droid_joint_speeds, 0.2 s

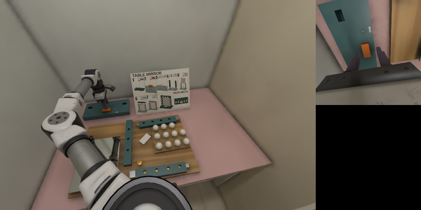R joints -45 91 96 52 84 87 81, 876 213 108, -2 -3 -100, -100 -3 2, 47. Torso joints 668. Base. Head -12 44. Camera 250 -17 663, 70 -14 -70, -20 -98 0

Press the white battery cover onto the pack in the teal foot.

[-0.22, 0.10, 0.06, 0.88, -0.06, 0.20, -1.01, 0.54, 0.000, 0.000, 0.000, 0.00, 0.00, 0.00]
